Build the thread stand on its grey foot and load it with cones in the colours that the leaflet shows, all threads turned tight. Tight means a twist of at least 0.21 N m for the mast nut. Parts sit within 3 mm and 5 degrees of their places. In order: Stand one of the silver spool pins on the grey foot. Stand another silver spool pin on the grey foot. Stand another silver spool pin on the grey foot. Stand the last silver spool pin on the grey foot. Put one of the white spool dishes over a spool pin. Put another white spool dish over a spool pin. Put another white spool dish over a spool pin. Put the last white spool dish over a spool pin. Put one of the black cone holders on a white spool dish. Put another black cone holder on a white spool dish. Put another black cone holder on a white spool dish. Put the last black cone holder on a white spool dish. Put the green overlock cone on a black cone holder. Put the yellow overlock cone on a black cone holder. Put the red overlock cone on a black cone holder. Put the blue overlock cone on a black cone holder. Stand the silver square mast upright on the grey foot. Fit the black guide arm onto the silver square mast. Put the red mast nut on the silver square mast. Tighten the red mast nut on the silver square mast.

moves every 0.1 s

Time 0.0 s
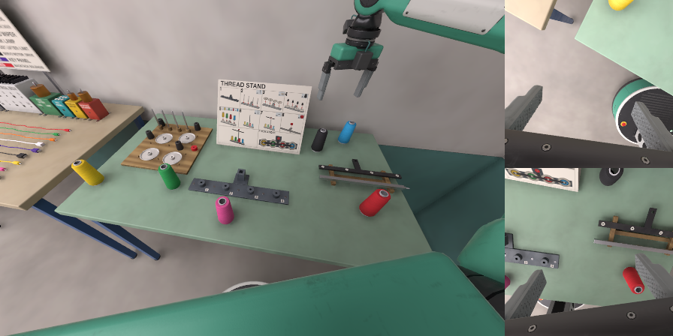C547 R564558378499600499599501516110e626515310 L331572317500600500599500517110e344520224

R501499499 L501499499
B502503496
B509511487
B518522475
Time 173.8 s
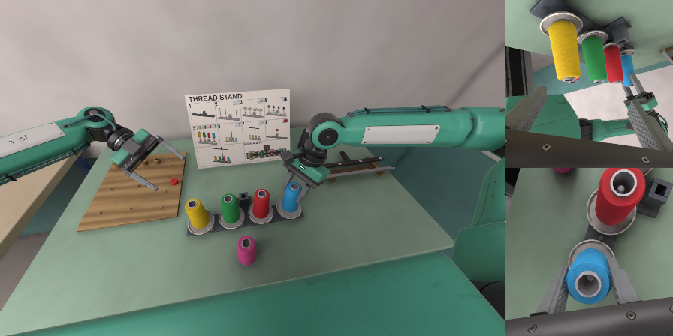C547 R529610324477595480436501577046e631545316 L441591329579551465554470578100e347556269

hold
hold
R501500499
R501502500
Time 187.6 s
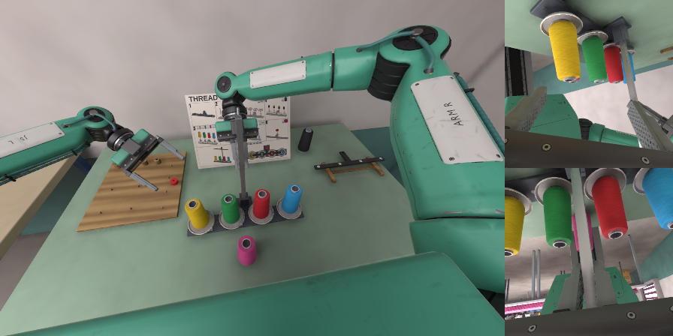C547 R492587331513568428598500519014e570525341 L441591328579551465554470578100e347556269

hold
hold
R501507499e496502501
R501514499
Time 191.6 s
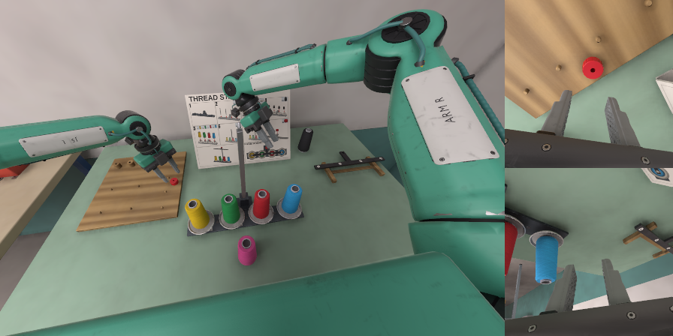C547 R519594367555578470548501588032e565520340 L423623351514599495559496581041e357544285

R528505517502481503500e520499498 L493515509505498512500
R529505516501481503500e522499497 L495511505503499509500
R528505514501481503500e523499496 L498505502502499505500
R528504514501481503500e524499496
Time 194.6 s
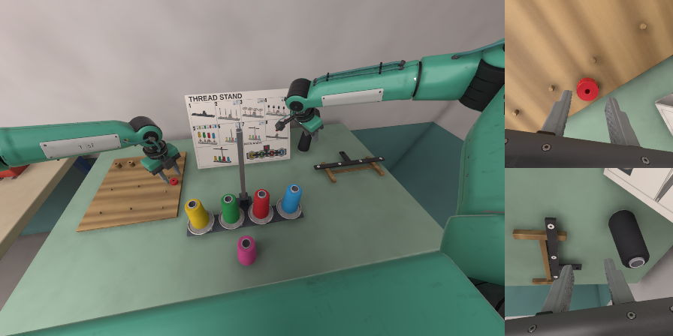C547 R559604388543587523452500588038e608524329 L421628354500600501557499582041e360544289

R527507509499481503500
R527507508498481503500
R526507508498481502500
R525508507498481502500
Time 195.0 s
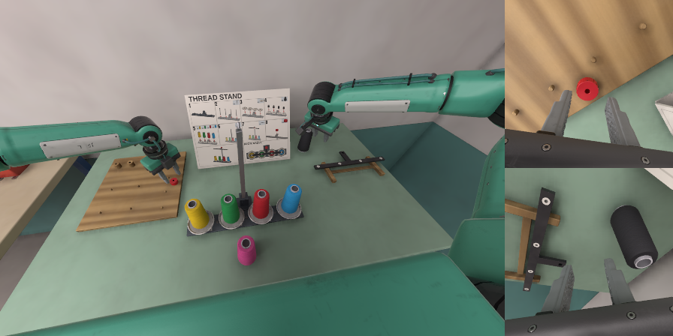C547 R570607392532590531430500571038e622530321 L421628354500600501557499582041e360544289

R526508506498481502500
R527509506498481502500
R526509505498481502500e524519481
R526509504498481502500e522519481
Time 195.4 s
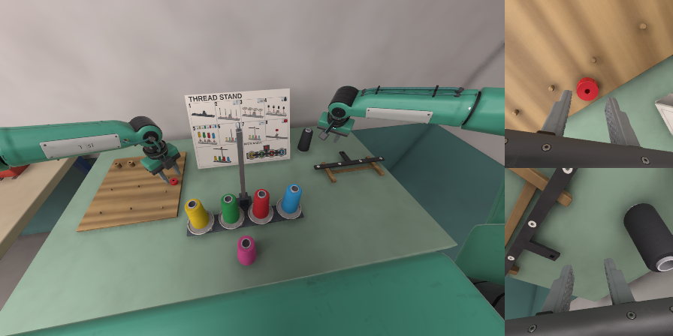C547 R581611395520592535413500549038e633537313 L421628354500600501557499582041e360544289

R526510503497481501500e519516482
R526510502497481501500
R525511501497481501500
R525512499497481501500
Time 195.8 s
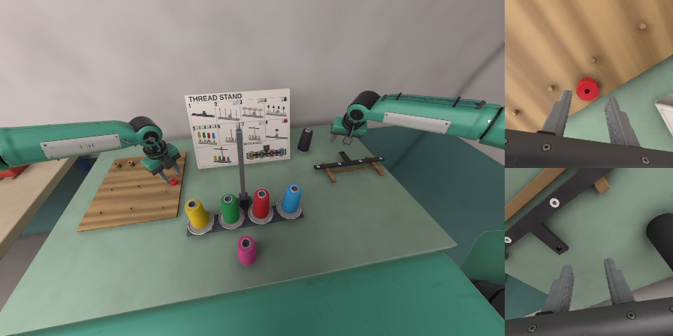C547 R592617396508593535403500523038e640543305 L421628354500600501557499582041e360544289

R524513497497481500500
R524514495497481500500
R522515492497482500500
R519516490498482500500
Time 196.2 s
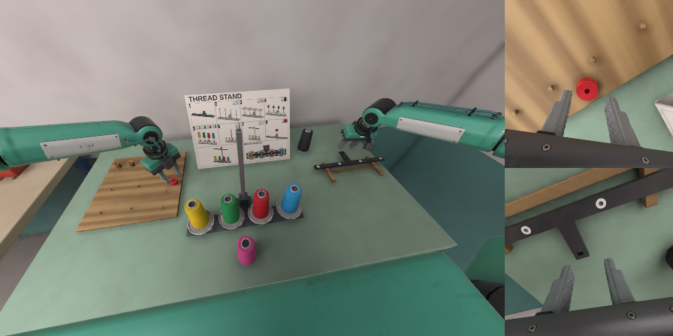C547 R602623394499595531400500496038e645547298 L421628354500600501557499582041e360544289

R513514489498485500500
R508510491498489500500
R503504494
hold
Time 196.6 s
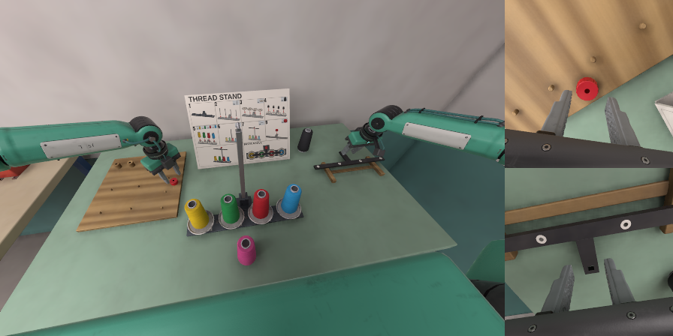C547 R605627391495596529401500483038e647550295 L421628354500600501557499582041e360544289

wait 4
R499499499
R498499499
hold
hold
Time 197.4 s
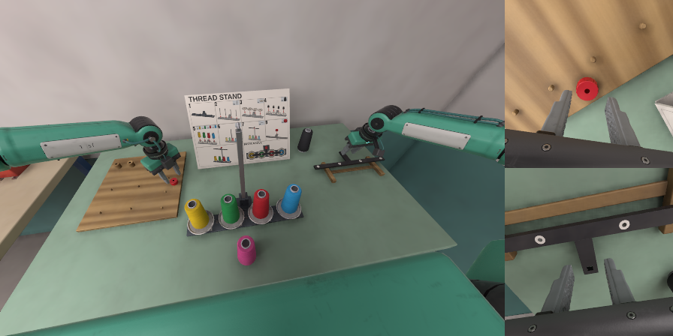C547 R605627391495596529401500483038e647549295 L421628354500600501557499582041e360544289

hold
R500508499 L497508499499500500500
R501517499e496500507 L495516499
R501520499 L496519499
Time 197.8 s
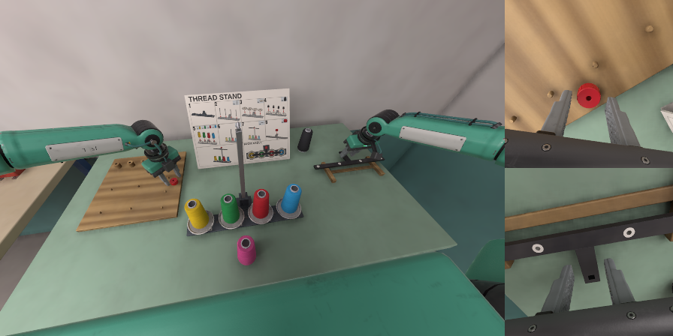C547 R605632391495596529401500483038e647550296 L419632354500600500557500582041e360545289

R500513499 L498515500
R499507498 L499509499
hold
hold
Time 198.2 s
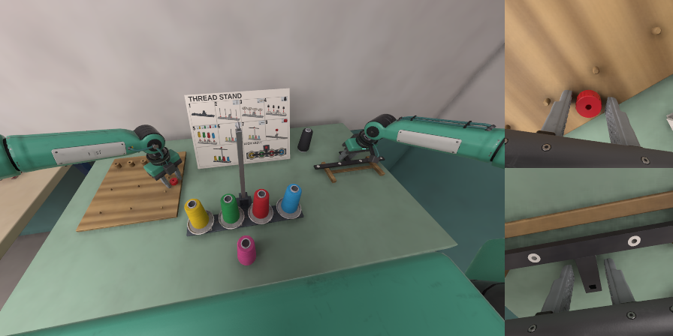C547 R605635391495596529401500483038e646550296 L419636354500600500557500582041e360547290

R499499499500499500462 L499499499501500500460
L499499499501500500460
L500499499500500500460
R500498499
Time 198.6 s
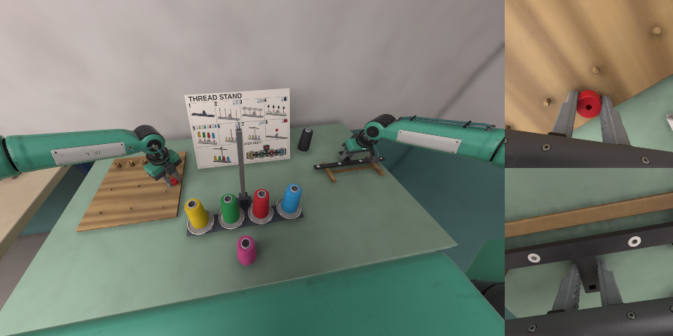C547 R605635391494596529402500483021e646550297 L419635354500600500557500582027e360547290

hold
hold
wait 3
L498499499
hold
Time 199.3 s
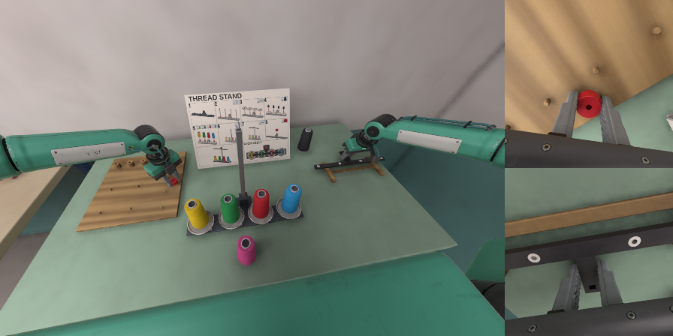C547 R605635391494596529402499483021e646550296 L419635354500600500557500582027e360547290

hold
hold
R500489495 L500492499500497500500
R500479489 L500484498500494500500
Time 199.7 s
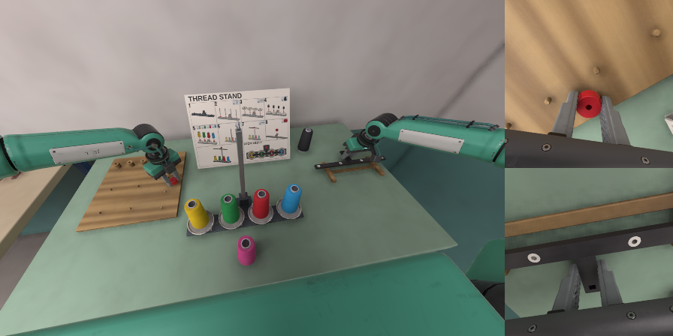C547 R605634390494596529402500482021e647550295 L419635354500600500556500583027e360547289

R496469478 L500480496500488500500
R491465469 L499481495500484500500
R482462466 L500481495500481500500e499489497
R475462467 L499481495500481500500
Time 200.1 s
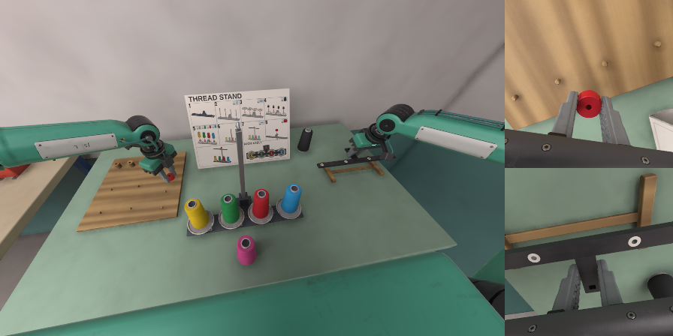C547 R600619378494595529402500483021e652550285 L419626353500600500534500594027e359543288

R470462468 L499482495500481500500
R468462468 L499482494500480499500
R466462470 L500481494500480499500
R464464471 L500481494500481500500
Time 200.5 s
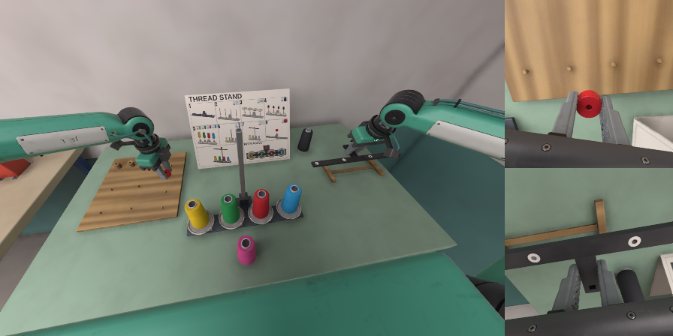C547 R589605367494595529402500483021e654550281 L419619351500600500509500600027e358540285

R463464472e495485509 L500482494500481500500
R462464473 L500482493499481500500e500488496
R461464473500501500500 L499481493499480500500
R460466473 L499481494500481500500
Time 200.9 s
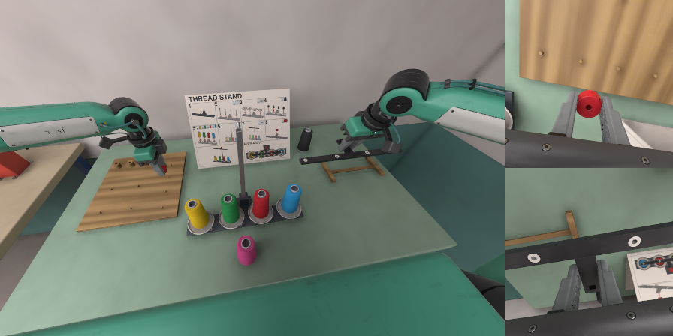C547 R572588355495595530401500484021e651543285 L419611349500600500477500597027e357535283

R460466474 L500482494500481500500
R459466475 L500482494500481500500
R458466475 L500482493500480500500
R458467476e475465525 L499482493500481499500
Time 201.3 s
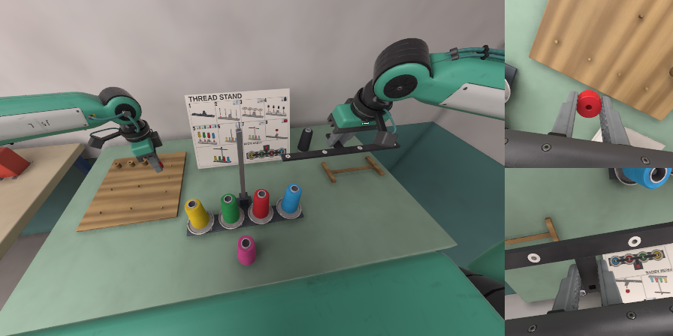C547 R555575345495595529401500484021e645533294 L419603346500600500451500587027e356532280

R457467476e472461524 L500481493500481500500
R457467478e469462523 L500482493500481500500
R456469479e466462522 L500482494500481500500
R455469479e462461520 L500481494500480500500
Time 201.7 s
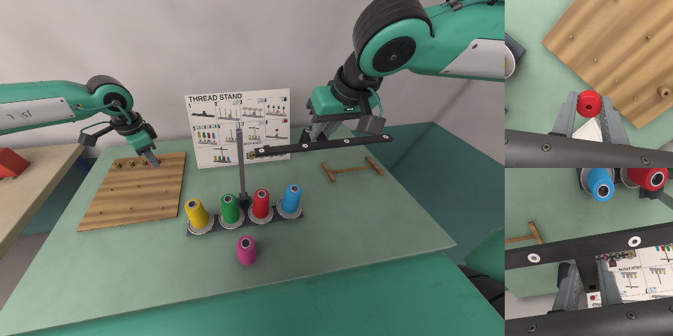C547 R537562336495595529401500483021e633517303 L419596344500600500429500570027e356528277

R454470480e459461518 L500481493500480500500
R453470481e456463516 L500481492500480500500
R452472484e454466515 L500481493500481499500
R453475487e455470512 L501483494500482499500
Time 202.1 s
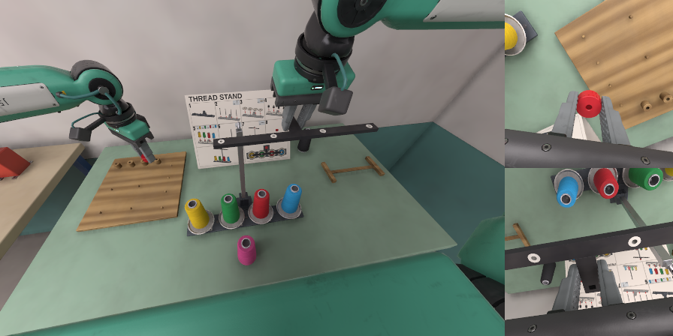C547 R517550329495596529401500483021e615501309 L420588342500600500412500547027e356524275

R471486492e471482507 L500489496500489500500
R490494496
R501499499
hold
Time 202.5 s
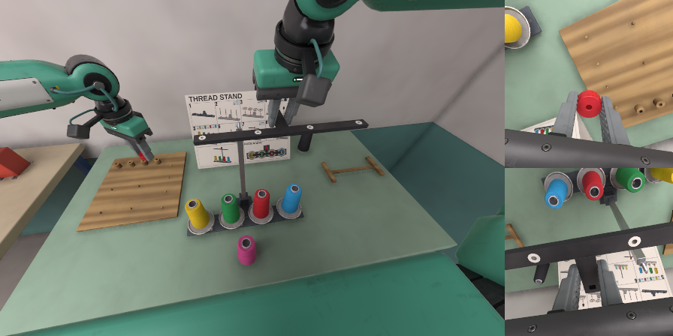C547 R512547327495596529401500483021e608496311 L419587341500600500409500541027e355523274

R501500499499500500500
R500499499
R491497501 L501495498500495500500
R474494502 L501488495500488500500
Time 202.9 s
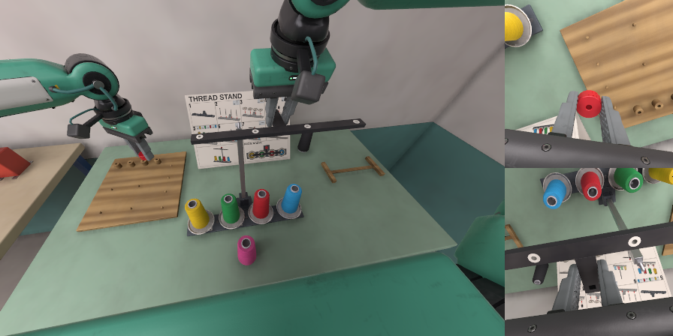C547 R509547328495596528401500483021e606496312 L420586341500600500407500536027e355523274

R467498504e466489512 L501483494500483500500
R475507505 L499482493500481500500
R489510505 L500481493500480500500e502488494
L502481493499481500500
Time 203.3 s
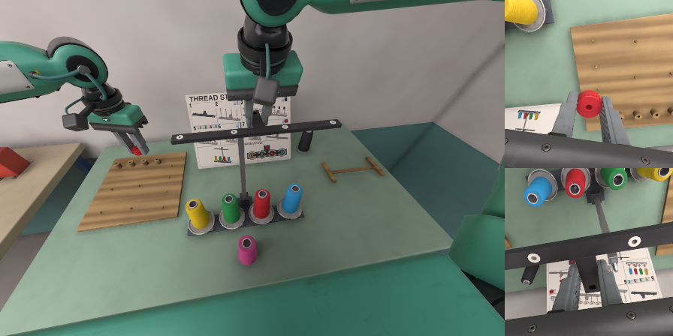C547 R501549330495596528401500483021e596493316 L420578338500600500400500510027e356519271

L503481493499481500500
L501481493500480500500
R500499499 L500482492500480500500
L500481493500480500500
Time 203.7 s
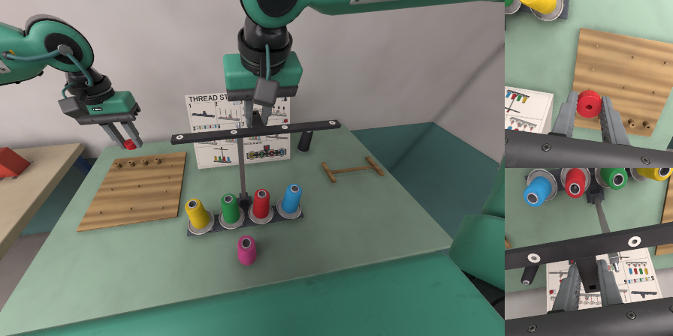C547 R501549330495596528401500483021e596493316 L420571336500600500402500481027e356515268

L501482493500481500500
L501481493500481500500e503488493
L501482492500481500500
L501481493500481500500
